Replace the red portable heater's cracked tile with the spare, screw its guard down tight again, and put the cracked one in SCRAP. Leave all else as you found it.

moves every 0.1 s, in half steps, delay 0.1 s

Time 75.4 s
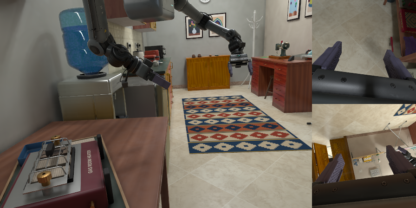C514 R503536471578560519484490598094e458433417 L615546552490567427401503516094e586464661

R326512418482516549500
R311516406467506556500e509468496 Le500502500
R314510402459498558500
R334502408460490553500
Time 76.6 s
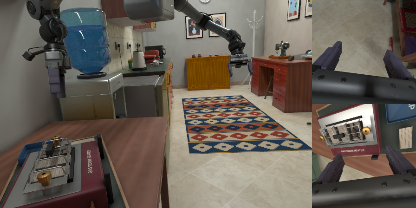C514 R416531423502594465470534589094e463422415 L615546552490567427401503516094e586464661

R486496493495498505500
R496500499
R500500500
hold
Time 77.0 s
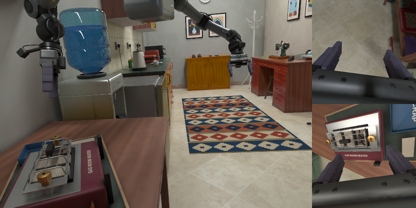C514 R413530421499593462468535588094e462422415 L615546552490567427401503516094e586464661

hold
R500504500 L500502500
R500514500e498508500 L500514500e500514500
R500532500e500524500 L500532500e500532500
R502544500e500540500 L498544500e500542500
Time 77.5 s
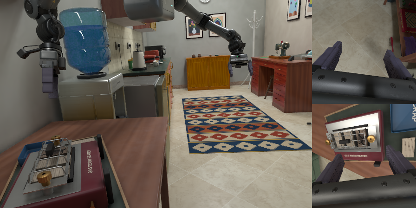C514 R413533421499593462468536588094e462425415 L615548552490567427401503516094e586468661

R500548500e500544500 L500548500e500544498
R500548500e498542500 L502548500e500544498
R500538500e502538500 L500538500e500540500
R500524502e506530499 L498522500e501530504
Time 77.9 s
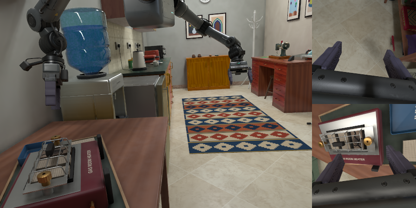C514 R413543421499593462468535588094e462434415 L615559552490567427401503516094e586477660

hold
hold
L502500500
hold
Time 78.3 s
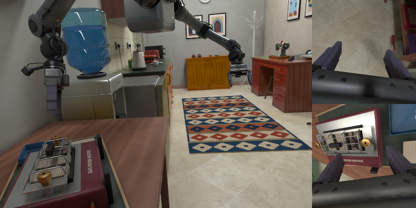C514 R413545421499593462468535588094e462436415 L615560552490567427401503516094e586479661

hold
R500502498504512497460
R499504494506526491460
R502510489509548482460
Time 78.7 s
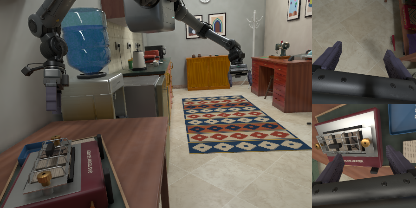C514 R413545421499593464474535590094e463435415 L615560552490567427401503516094e586479661

R500514488514570477500
R501516487517584474460
R501516484517592474460
R499518484517596476461
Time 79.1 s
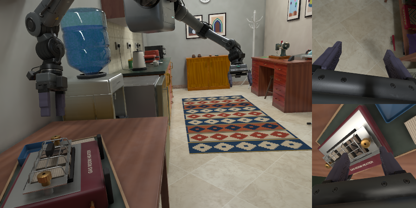C514 R413548418499596473522527594059e465433414 L615560552490567427401503516094e586479661

R499518484518598480500
R499518484517600484500
R501518484518598488500
R501516485517594492500
